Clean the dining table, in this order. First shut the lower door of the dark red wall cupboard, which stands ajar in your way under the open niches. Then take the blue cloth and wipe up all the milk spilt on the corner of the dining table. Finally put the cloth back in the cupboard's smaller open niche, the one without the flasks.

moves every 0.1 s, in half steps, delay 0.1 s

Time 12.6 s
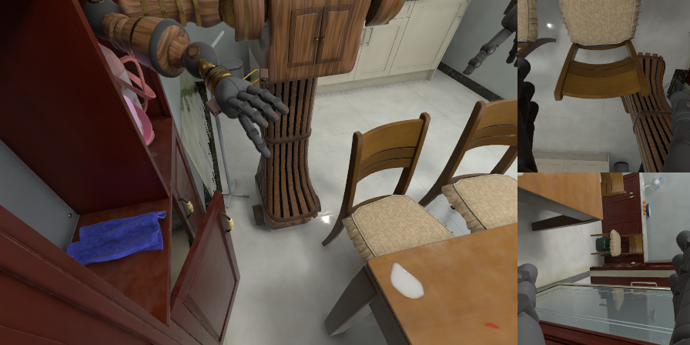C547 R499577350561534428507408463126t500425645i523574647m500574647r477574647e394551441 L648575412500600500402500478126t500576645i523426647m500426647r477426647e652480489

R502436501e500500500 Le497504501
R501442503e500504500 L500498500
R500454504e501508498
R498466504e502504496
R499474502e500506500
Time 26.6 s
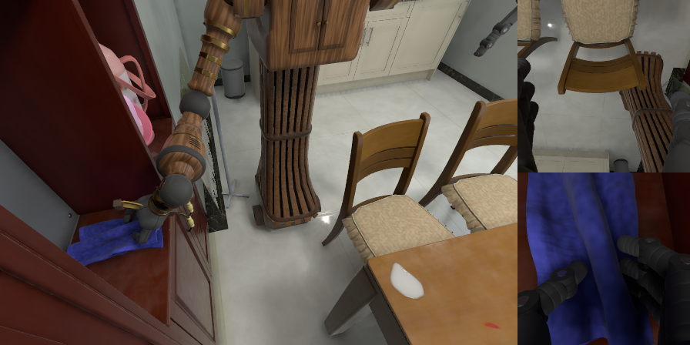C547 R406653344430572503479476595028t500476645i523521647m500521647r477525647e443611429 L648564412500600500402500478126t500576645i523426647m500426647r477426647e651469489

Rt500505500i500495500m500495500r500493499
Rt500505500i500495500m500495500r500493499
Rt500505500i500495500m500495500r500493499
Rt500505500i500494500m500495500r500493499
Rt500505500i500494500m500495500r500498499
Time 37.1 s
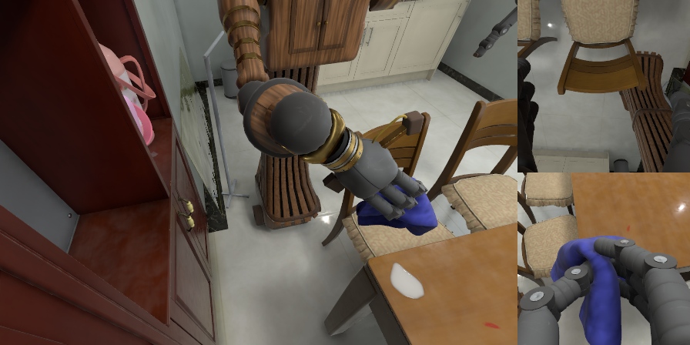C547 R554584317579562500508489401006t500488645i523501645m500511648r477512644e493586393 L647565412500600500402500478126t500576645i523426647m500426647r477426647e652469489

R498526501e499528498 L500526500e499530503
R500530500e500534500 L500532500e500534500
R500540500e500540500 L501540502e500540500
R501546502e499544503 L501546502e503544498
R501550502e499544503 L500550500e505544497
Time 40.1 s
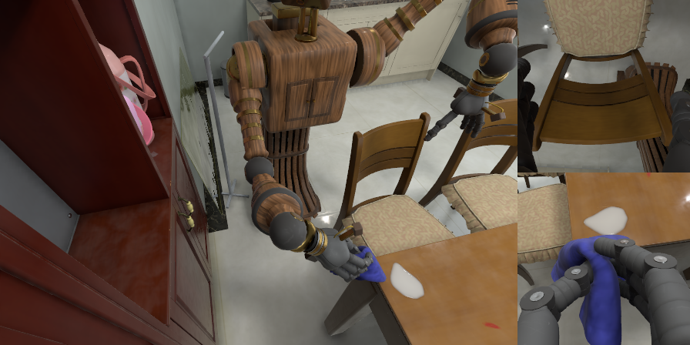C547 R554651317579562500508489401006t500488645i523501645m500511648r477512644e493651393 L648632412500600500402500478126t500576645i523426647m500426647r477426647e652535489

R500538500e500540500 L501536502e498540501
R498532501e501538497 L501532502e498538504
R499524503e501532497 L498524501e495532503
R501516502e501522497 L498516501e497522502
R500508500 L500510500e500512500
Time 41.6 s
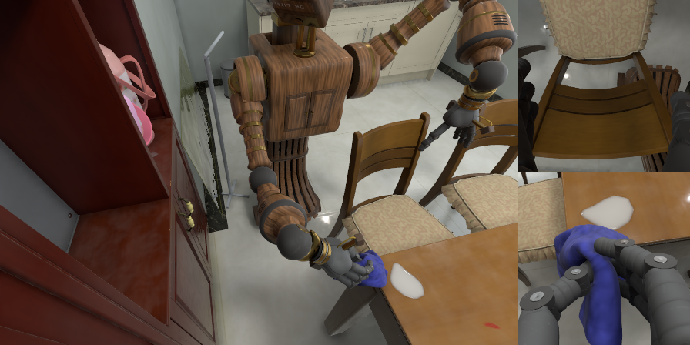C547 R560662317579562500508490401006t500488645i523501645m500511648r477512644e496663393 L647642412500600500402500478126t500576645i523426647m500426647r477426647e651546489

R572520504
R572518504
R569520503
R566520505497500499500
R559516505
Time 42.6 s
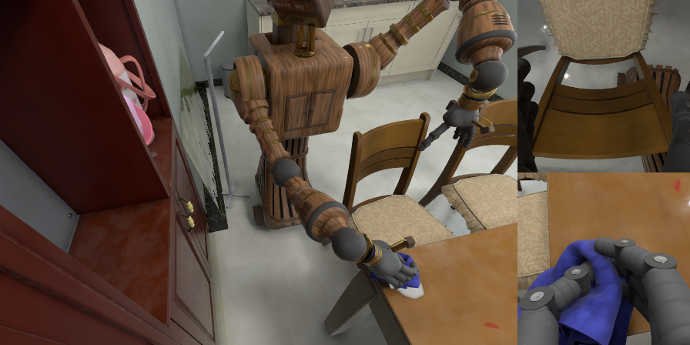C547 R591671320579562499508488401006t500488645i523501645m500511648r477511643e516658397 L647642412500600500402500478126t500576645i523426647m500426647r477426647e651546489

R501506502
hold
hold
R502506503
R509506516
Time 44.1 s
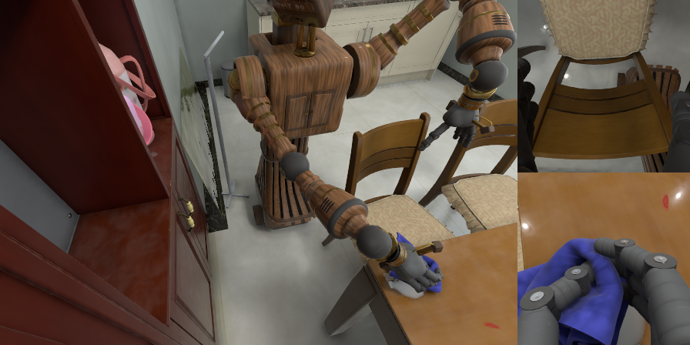C547 R605672314578562489495489401005t500489645i523501645m500512648r477510643e523651397 L648642412500600500402500478126t500576645i523426647m500426647r477426647e651547489

R449504465
R438502490500498500500
R436502514500490500500
R446504539499486498500
R463504556499484498500
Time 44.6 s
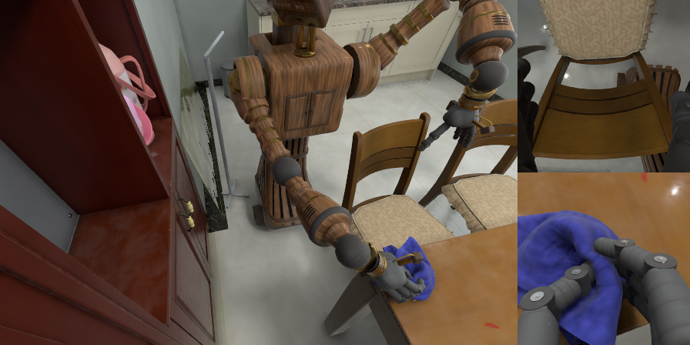C547 R589673313579561491497489401005t500489645i523501645m500512648r477512644e514658396 L647642412500600500402500478126t500576645i523426647m500426647r477426647e651547489

R490504566500482500500
R516502567501482502500
R545504553501486502500
R567504531500492500500
R576504495502500499500
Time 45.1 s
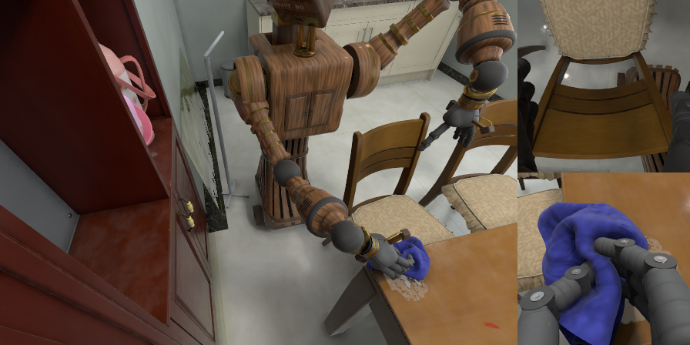C547 R596674327579561501510488401005t500489645i523501645m500512648r477512644e519664403 L647642412500600500402500478126t500576645i523426647m500426647r477426647e651546489

R571504463502510499500
R550504438500524500500
R521506425500532500500
R482506430500526500500
R449506444498516501500
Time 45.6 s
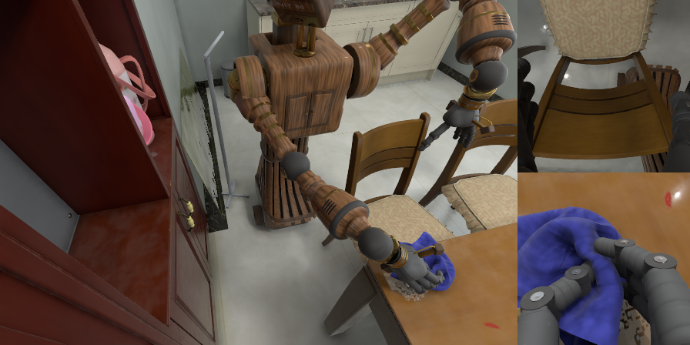C547 R606675312578561487491489401005t500489645i523501645m500512648r477510643e522649396 L648642412500600500402500478126t500576645i523426647m500426647r477426647e651547489

R423506476500504500500
R415508508500492500500
R428508540500484500500
R453510562500480500500
R488510574503478501500
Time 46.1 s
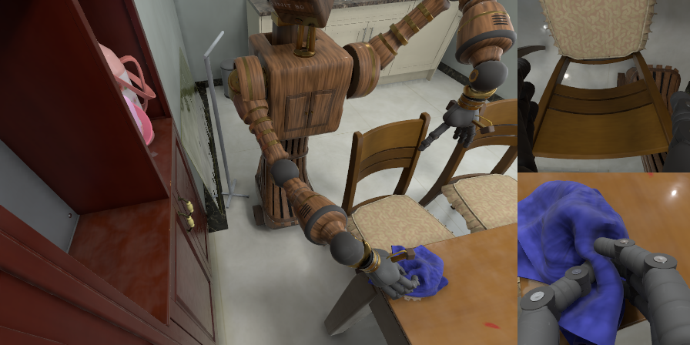C547 R589675314579561490497488401005t500489645i523501645m500512648r477513644e515659397 L647642412500600500402500478126t500576645i523426647m500426647r477426647e651547489

R521510571503480501500
R551510551503484501500
R570508524503490501500
R578508487503504501500
R571508459503516501500
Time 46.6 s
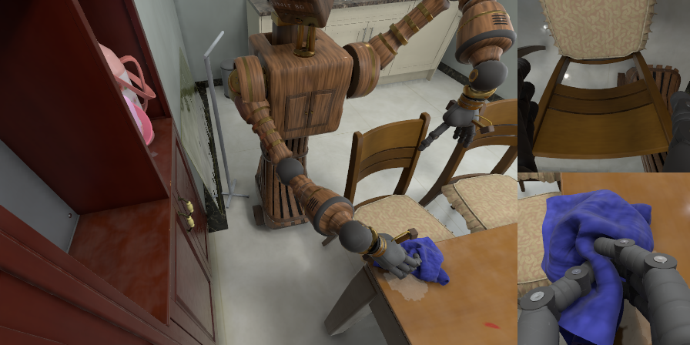C547 R602675325579562499508488401005t500489645i523501645m500512648r477510642e522660402 L647642412500600500402500478126t500576645i523426647m500426647r477426647e651546489

R543508451502520499500
R517508453500522500500
R504508456500522500500
R495508456500520500500
R468508454500514500500
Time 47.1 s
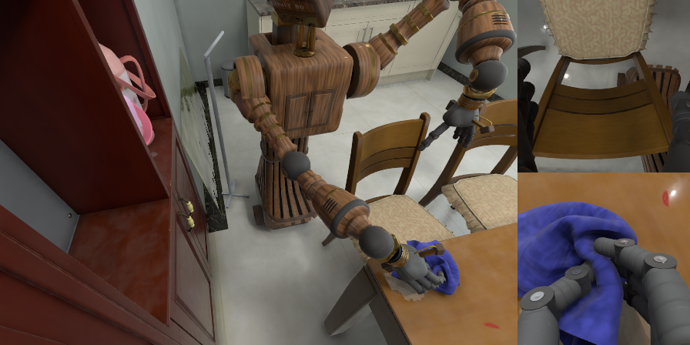C547 R608675314578561486491489401005t500489645i523501645m500512648r477509642e524651398 L647642412500600500402500478126t500576645i523426647m500426647r477426647e651547489

R437510460
R414510488502496499500
R411510522502490499500
R434510553501486502500
R465510571501484502500
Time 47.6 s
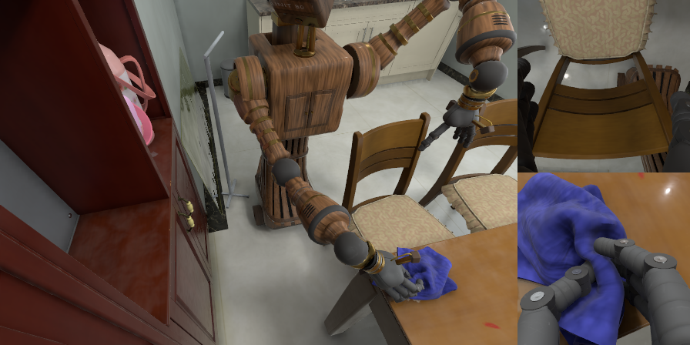C547 R590675312578561486491488401005t500489645i523501645m500512648r477513644e516658397 L647642412500600500402500478126t500576645i523426647m500426647r477426647e651547489

R502510575503482501500
R528510567503480501500
R542510545503480501500
R542510524503480501500
R525510511
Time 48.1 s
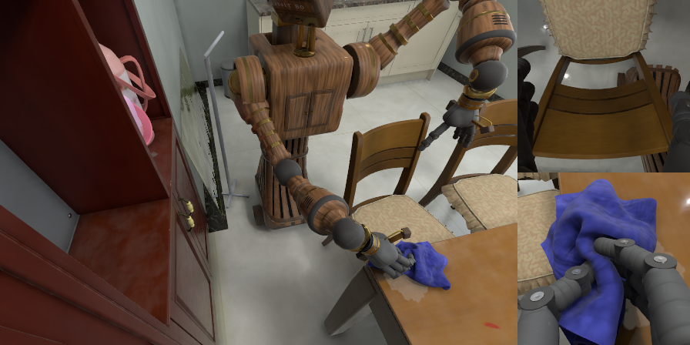C547 R595675328579562500510487401005t500489645i523501645m500512648r477513643e519665404 L647642412500600500402500478126t500576645i523426647m500426647r477426647e651546489

hold
hold
R500498500500500500500
R495488499502498499500
R487476498
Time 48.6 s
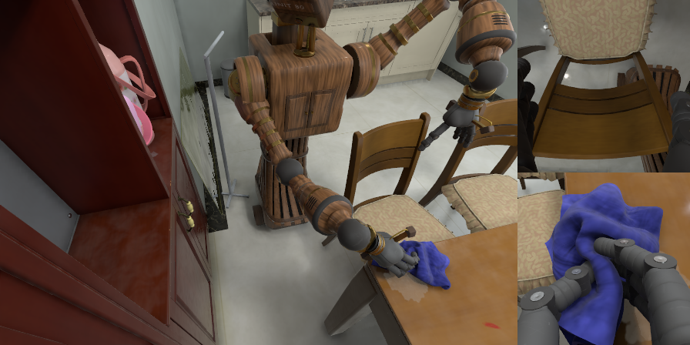C547 R596674328579562501511487401005t500489645i523501645m500512648r477512643e520664404 L647642412500600500402500478126t500576645i523426647m500426647r477426647e651547489

R474456495503500501500
R461438493503504501500
R443440489501510502500
R426454485499514503500
R415470482500518504500
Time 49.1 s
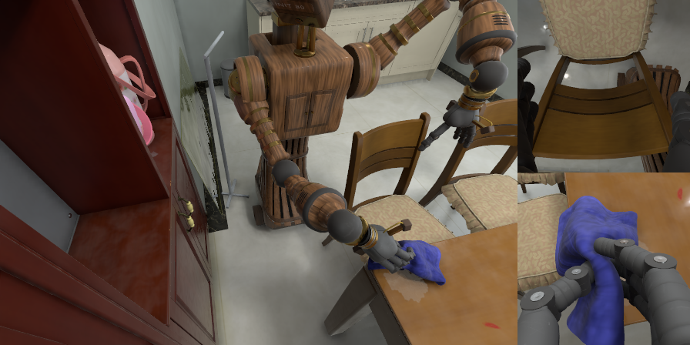C547 R585662326578563498506489401005t500489645i523501645m500512648r477512644e516663400 L648642412500600500402500478126t500576645i523426647m500426647r477426647e651547489

R409482484503522505500
R408488485503524505500
R408490485500524504500
R409490484500524504500
R411488483501524506500
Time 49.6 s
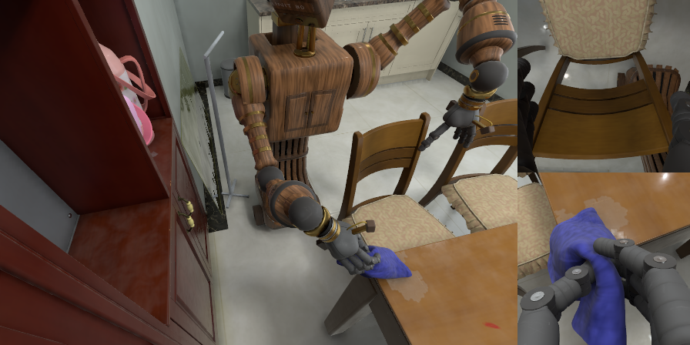C547 R560657321573566482484490402005t500489645i523500645m500512648r477512644e503669399 L648642412500600500402500478126t500576645i523426647m500426647r477426647e651547489

R417490486501522506500
R427492487500518504500
R446492490502514503500
R464494493501510502500
R482496497
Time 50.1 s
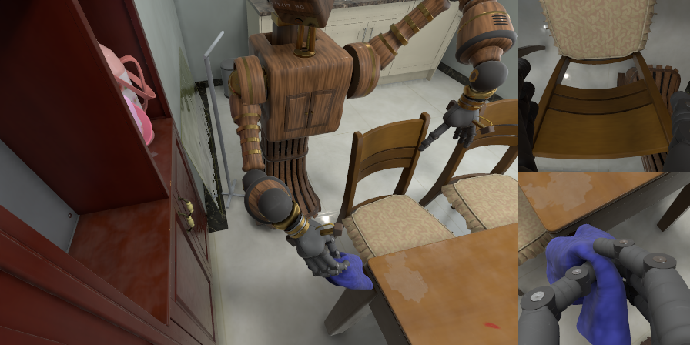C547 R540655317566569470468490406005t500489645i523500645m500512648r477513644e489671398 L647642412500600500402500478126t500576645i523426647m500426647r477426647e651547489

R495500499501502502500t500516492
hold
hold
hold
hold
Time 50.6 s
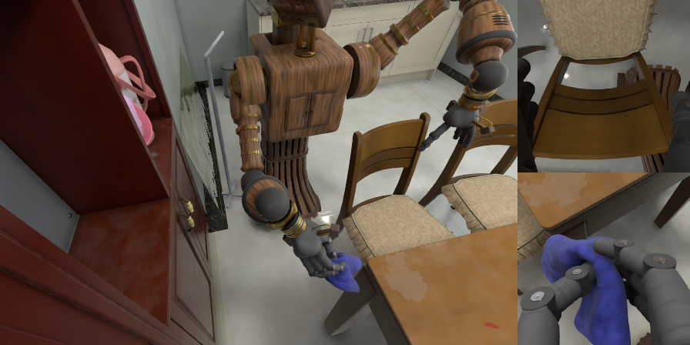C547 R539655316565570469466490406005t500489645i523500645m500512648r477513644e488671397 L647642412500600500402500478126t500576645i523426647m500426647r477426647e651547489

hold
hold
hold
hold
hold
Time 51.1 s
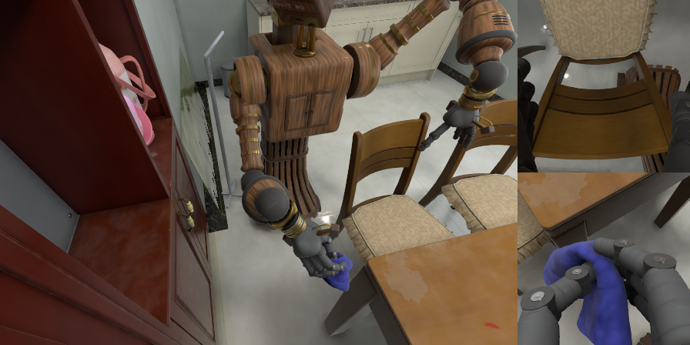C547 R539655316565570469466490406005t500489645i523500645m500512648r477513644e488671397 L647642412500600500402500478126t500576645i523426647m500426647r477426647e651546489

hold
hold
hold
hold
hold
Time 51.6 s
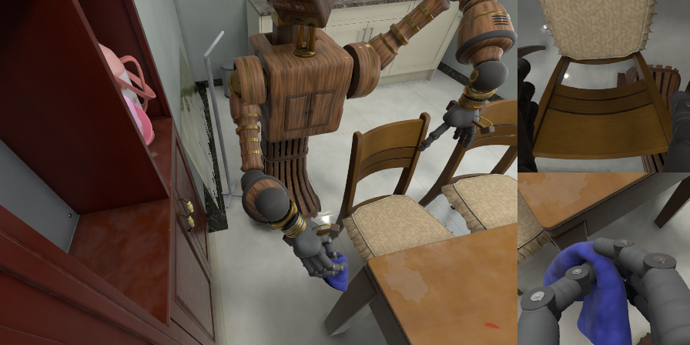C547 R539655316565570469466490406005t500489645i523500645m500512648r477513644e488671397 L647642412500600500402500478126t500576645i523426647m500426647r477426647e651546489

hold
R501498502 L501498502
R501492502e498494501 L501492502e501492502
R500480500e498482501 L500480500e500480500
R498468501e498470501 L498470501e499470498
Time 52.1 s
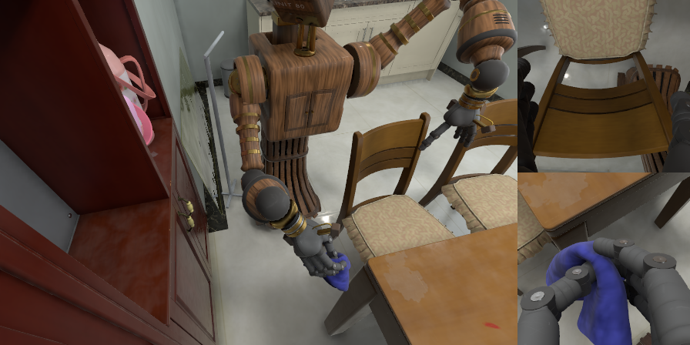C547 R539653316565570469466490406005t500489645i523500645m500512648r477513644e488669397 L648640412500600500402500478126t500576645i523426647m500426647r477426647e651545489

R498460501e497462499 L498460501e500462500
R500452500e499456498 L500452500e497456502
R500450500e501454497 L500450500e497456502
R500452500e499456498 L501452502e497458502
R500456500e499458498 L501456502e498460501
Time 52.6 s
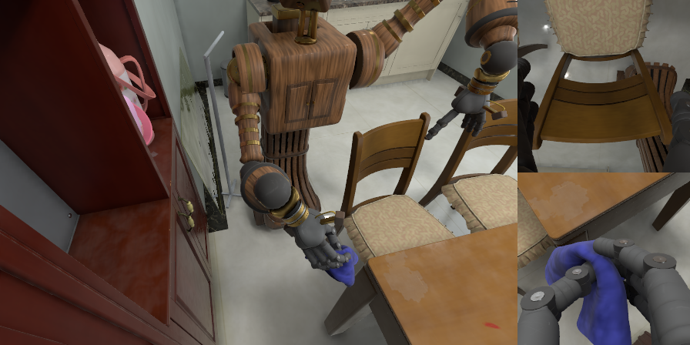C547 R539641316565570469466490406005t500489645i523500645m500512648r477513644e488660397 L648628412500600500402500478126t500576645i523426647m500426647r477426647e651535490

R501462502e498462501 L500462500e502462499
R501462502e498462501 L500462500e502460499
R500458500e498460501 L498460501e500460500
R498456501e499458498 L498458501e498460501
R498460501e498462501 L500460500e500462500
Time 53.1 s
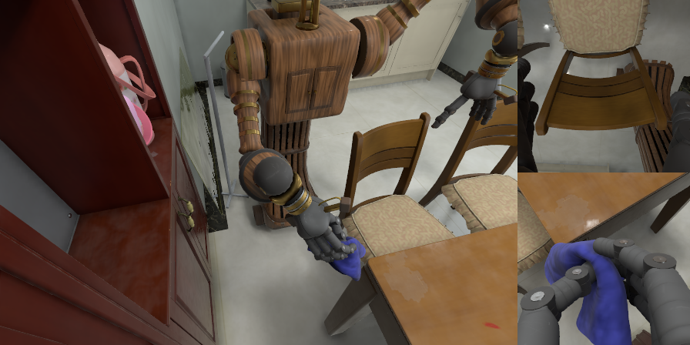C547 R539630316565570469466490406005t500489645i523500645m500512648r477513644e488649397 L647617412500600500402500478126t500576645i523426647m500426647r477426647e651524490

R500460500e498462501 L500460500e500462500
R500462500e498462501 L501464502e502462499
R500460500e498460501 L501460502e502460499
R500458500e498460501 L498458501e500458500
R499458503e498460501 L498458501e500458500
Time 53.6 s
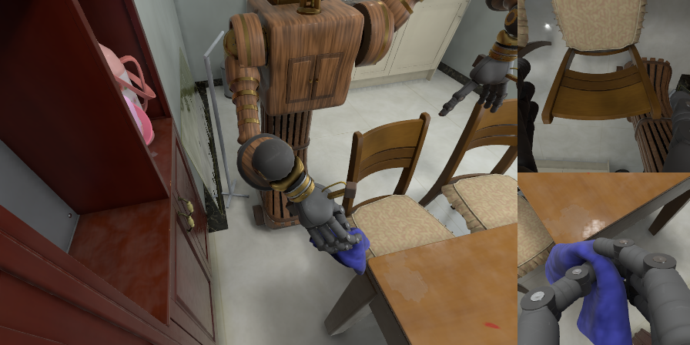C547 R539618316565570469466490406005t500489645i523500645m500512648r477513644e488635397 L648605412500600500402500478126t500576645i523426647m500426647r477426647e651511490

R499458503e498460501 L500458500e500460500
R500460500e498460501 L500460500e500460500
R500464500e498462501 L500466500e503462498
R500472500e499468505 L500474500e507466496
R500484500e498480504 L501484502e505478497
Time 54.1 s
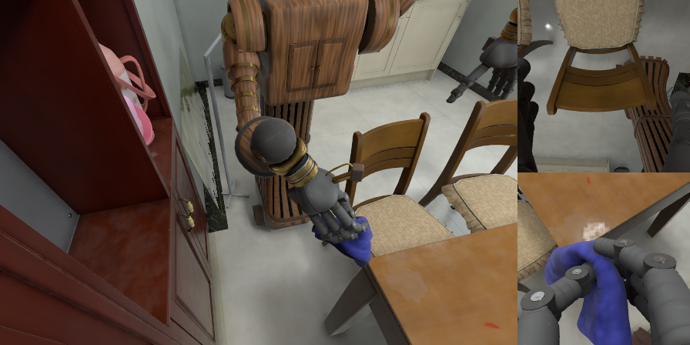C547 R539608316565570469466490406005t500489645i523500645m500512648r477513644e488626397 L648596412500600500402500478126t500576645i523426647m500426647r477426647e651502490

hold
hold
hold
hold
L498498501
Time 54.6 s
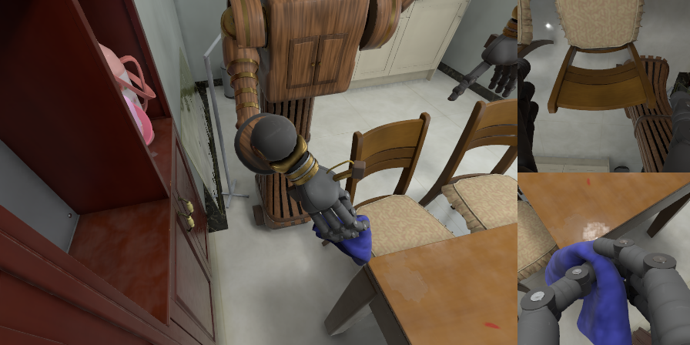C547 R539608316565570469466490406005t500489645i523500645m500512648r477513644e488624398 L648594412500600500402500478126t500576645i523426647m500426647r477426647e652499489

hold
hold
hold
R490498499502506499500
R479498496503514501500
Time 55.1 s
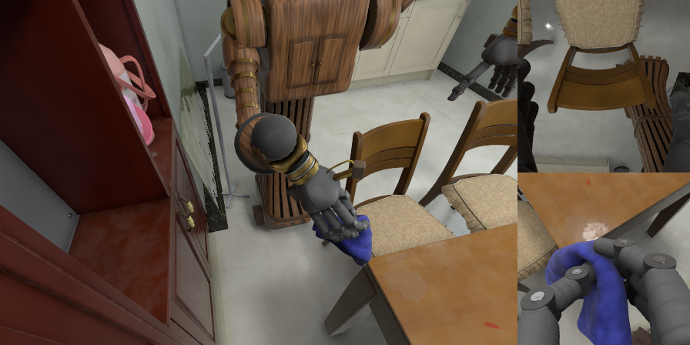C547 R539607316565570469466490407005t500489645i523500645m500512648r477513644e488624398 L648594412500600500402500478126t500576645i523426647m500426647r477426647e651499489

R468498493504524502500
R460496491504530502500
R456498489504534502500
R453498488505536504500
R452498486505536504500
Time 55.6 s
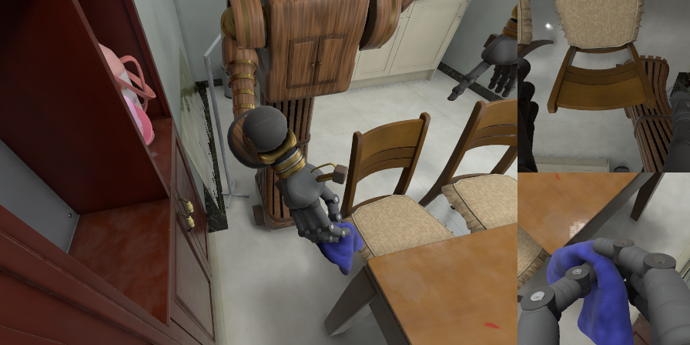C547 R528607313553572456443492418005t500490644i523500645m500512649r477513644e485626399 L647594412500600500402500478126t500576645i523426647m500426647r477426647e651499489

R452496486505536504500
R452498489505536504500
R452498489504536502500
R452498489504536502500
R451498492504536502500
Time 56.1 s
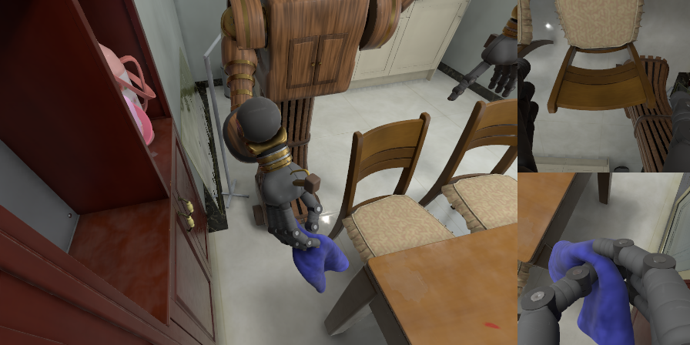C547 R513607309532576443417493445005t500490644i523500645m500513649r477513644e482626399 L647594412500600500402500478126t500576645i523426647m500426647r477426647e651499489

R452498493502536503500
R450498494502538503500
R449498495502538503500
R450498497500536504500
R449498500499536505500
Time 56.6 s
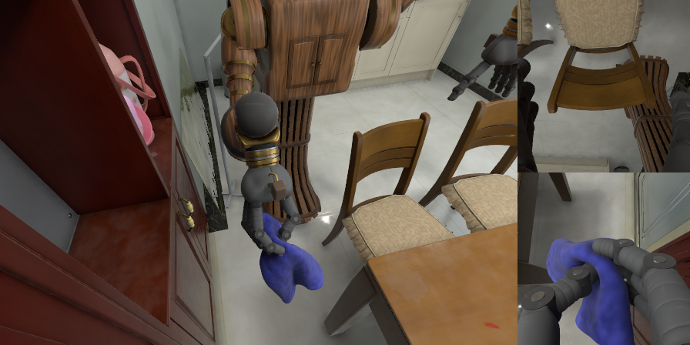C547 R500607307511577438404492474005t500490644i523500645m500513649r477513644e481626399 L648594412500600500402500478126t500576645i523426647m500426647r477426647e651499489

R448500503498538504500
R448500503498536504500
R449500504498536504500
R447500508496536505500
R445500509496536505500
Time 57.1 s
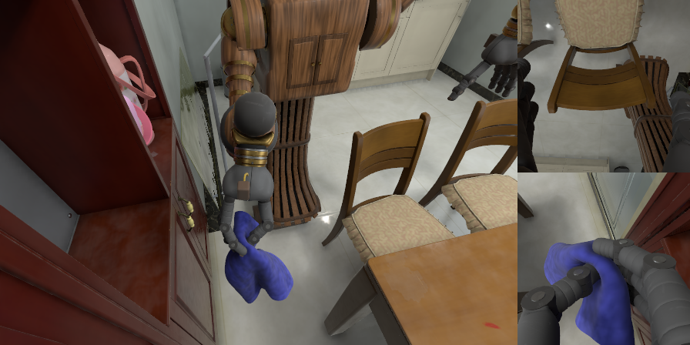C547 R485607308486576436401489508005t500491644i523500645m500513649r477513644e480627400 L647594412500600500402500478126t500576645i523426647m500426647r477426647e651499489

R446500511493536504500
R445502514491536505500
R444502515491536505500
R445500516491536505500
R443502517491536505500
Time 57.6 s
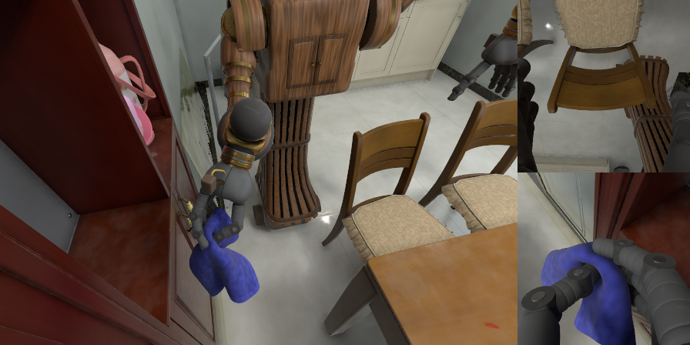C547 R469607312462570440410487542005t500492643i523500645m500514649r477513644e477630402 L648594412500600500402500478126t500576645i523426647m500426647r477426647e651499489

R440502517492536507500
R435502515492536507500
R431504513491536505500
R423504511491536505500
R415504508492536507500
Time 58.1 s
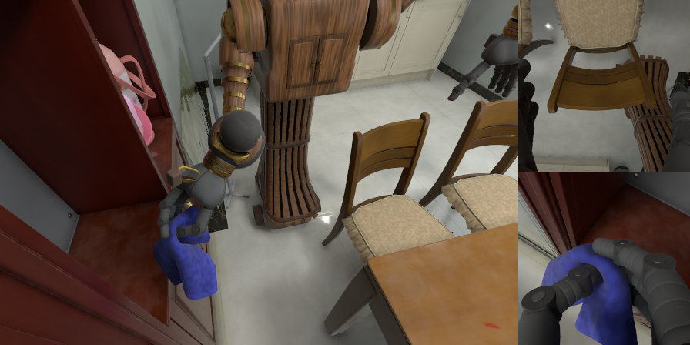C547 R448608316438563454433487573005t500492643i523500645m500514649r477513644e469631404 L648594412500600500402500478126t500576645i523426647m500426647r477426647e652499489

R408506505494534506500
R402506502495532503500
R398506497497528502500t500513494
R398508492498524501500
R398508488498520501500
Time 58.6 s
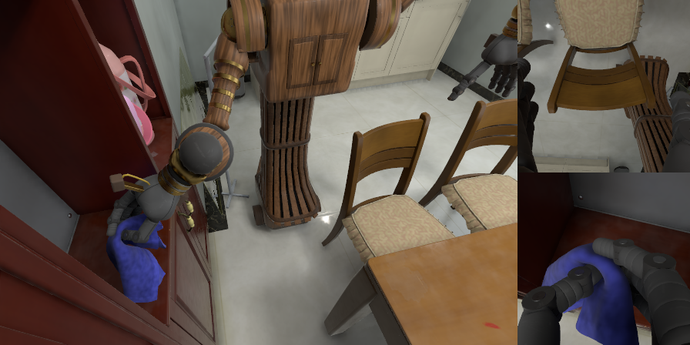C547 R420611316425559471457488590004t500493643i523500645m500515650r477513644e454625403 L647594412500600500402500478126t500576645i523426647m500426647r477426647e652499489

R401512489499518498500
R411530490501518495500
R428548491502516492500
R455564494502512487500
R480578498503510485500
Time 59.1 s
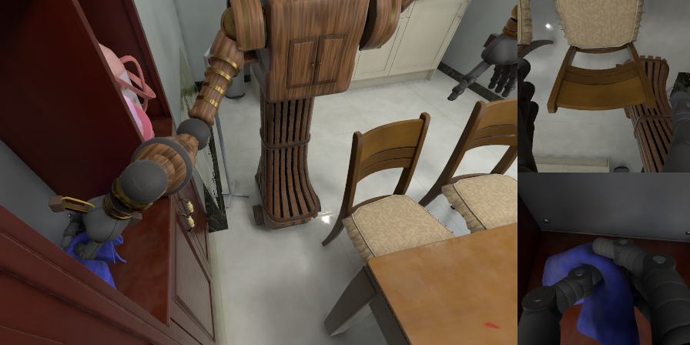C547 R399619314424563483470489595004t500493643i523500645m500515650r477513644e445618402 L647594412500600500402500478126t500576645i523426647m500426647r477426647e652499489

R496580500502508483500
R503580501502506483500
R503578501503504482500
R503574501503504482500
R501558502502504487500
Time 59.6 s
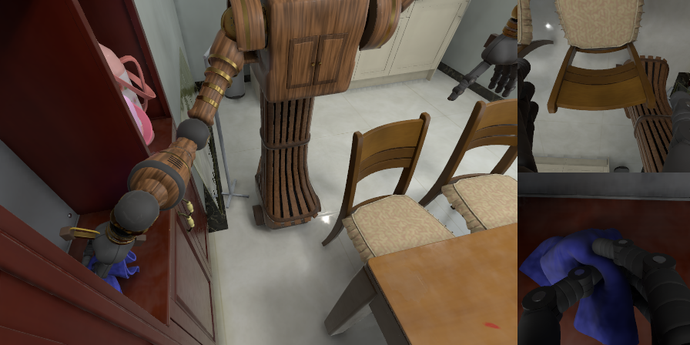C547 R398642314435575490475491596005t500492643i523499645m500515650r477513644e444619402 L648594412500600500402500478126t500576645i523426647m500426647r477426647e651499489

R501542502501504490500
R501522502
R500508500
R500504500
hold
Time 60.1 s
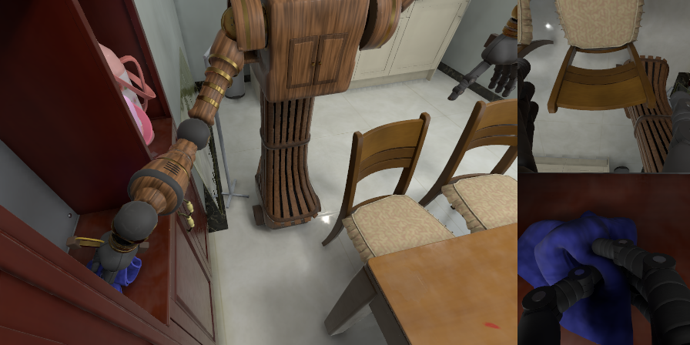C547 R399649314439579492476492597005t500492643i523499644m500515650r477513644e444619402 L648594412500600500402500478126t500576645i523426647m500426647r477426647e651499489

Rt500512494i500496498m500482493
Rt500499499i500509502m500494497r500508502
R500500500t500475503i500532504m500517499r500524503
Rt500461503i500546503m500533497r500534502
R500498500t500461502i500541501m500532497r500529500
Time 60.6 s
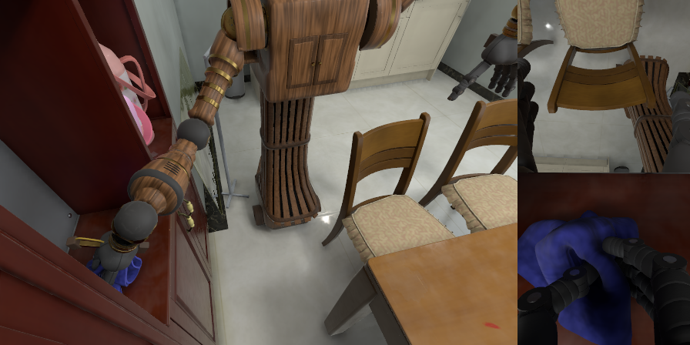C547 R399649314439579492476492597035t500476646i523525648m500528649r477533647e444619402 L648594412500600500402500478126t500576645i523426647m500426647r477426647e652499489

R500492500t500462497i500525498m500523497
R501486502t500471495i500513498
R501480502t500478495i500505499m500504500r500503500
R503472501t500497499
R504462500t500507502
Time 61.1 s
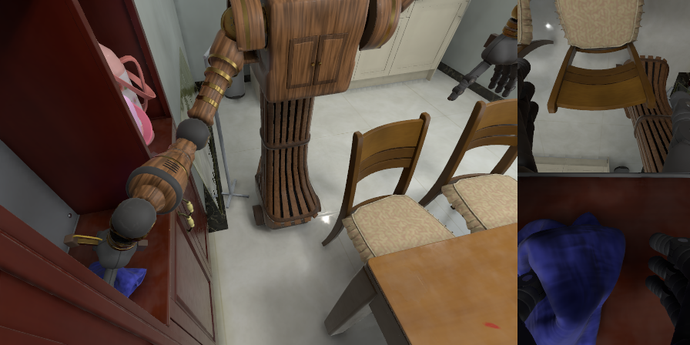C547 R399646314439579492476491597096t500437642i523550647m500551646r477550646e444618402 L648594412500600500402500478126t500576645i523426647m500426647r477426647e651499489

R504454502t500510502
R504448502t500507502
R505446501t500504501
R505454501
R505466501
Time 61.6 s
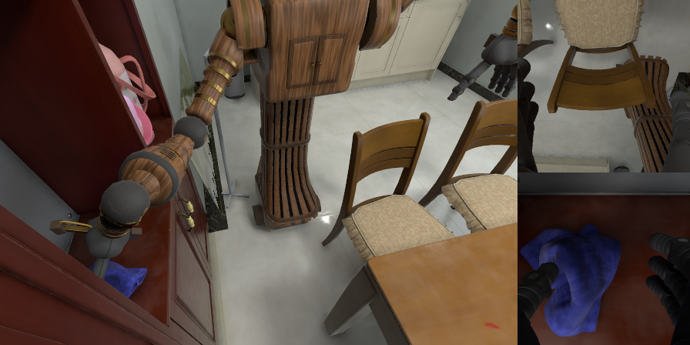C547 R401633314439579492476492597087t500447645i523550647m500551647r477550647e444615400 L647594412500600500402500478126t500576645i523426647m500426647r477426647e651499489

R503482501
hold
hold
R521500504499494503500
R546500510499488505500
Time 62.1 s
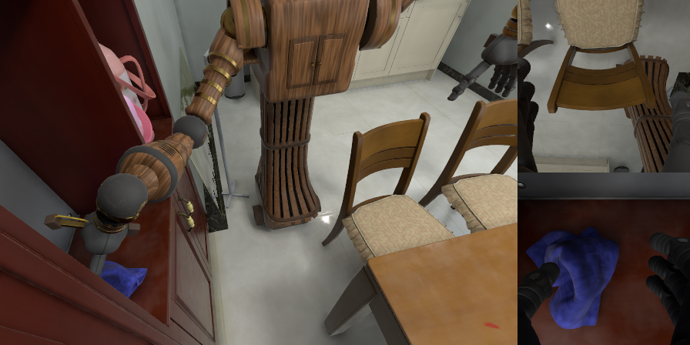C547 R401630314439579492476492597086t500447645i523550647m500551647r477550647e444614399 L647594412500600500402500478126t500576645i523426647m500426647r477426647e651499489

R569498515495482507500
R586498517494478510500
R599500518495476512500
R604500520495476512500
R604500520494474510500
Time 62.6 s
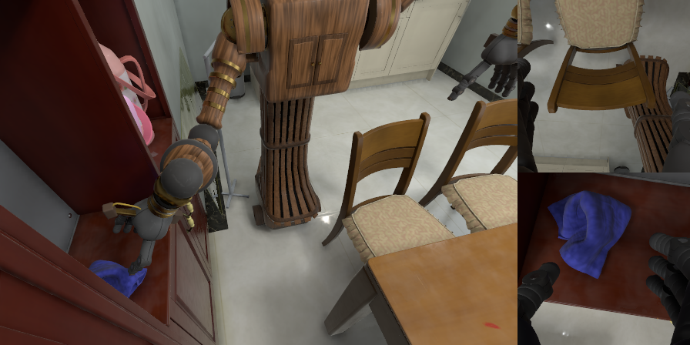C547 R424630318435572476458493590086t500447645i523550647m500551647r477550647e450627406 L647594412500600500402500478126t500576645i523426647m500426647r477426647e651499489

R604500520495474512500
R604500520495474512500
R604500520495474512500
R597500519494476510500
R586500517496478509500
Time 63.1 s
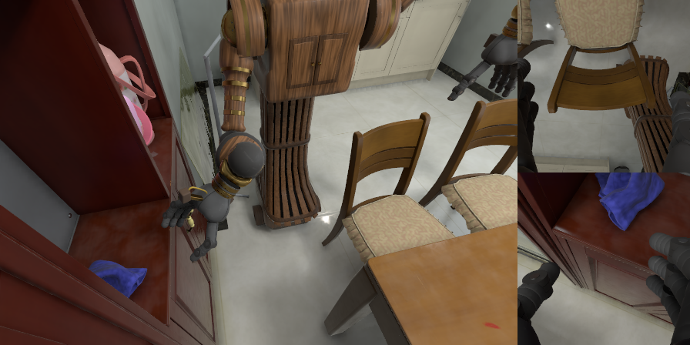C547 R456629324437563454436491576086t500447645i523550647m500551647r477550647e476643418 L648594412500600500402500478126t500576645i523426647m500426647r477426647e651499489

R565500513498484508500
R545500509497490506500
R521500504
R505500501500498500500
hold
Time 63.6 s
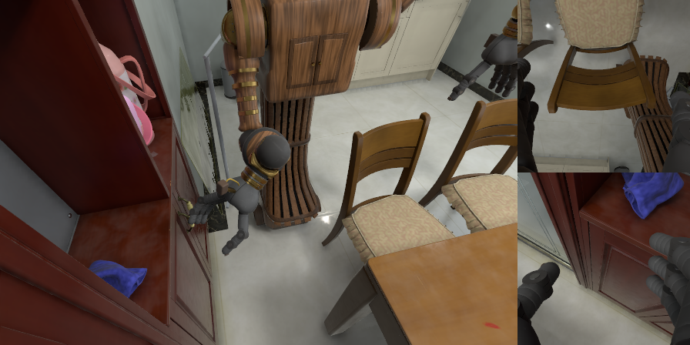C547 R467629326438559447430489570086t500447645i523550647m500551647r477550647e487647423 L648594412500600500402500478126t500576645i523426647m500426647r477426647e651499489

hold
hold
hold
hold
hold
